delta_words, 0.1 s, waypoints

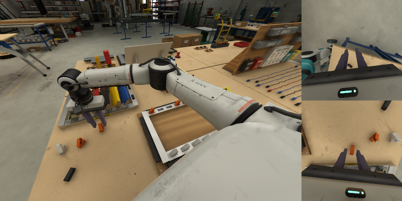R -262 439 295, 0 100 0, -98 0 -21, 38. L -470 318 -16, 0 100 0, -74 0 68, 29. Base. Head -34 43. Camera 485, 0 68 73, 100 0 0

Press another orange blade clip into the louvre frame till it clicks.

R down 20 cw 1 L down 1 tipnear 1 B500500500 E501500
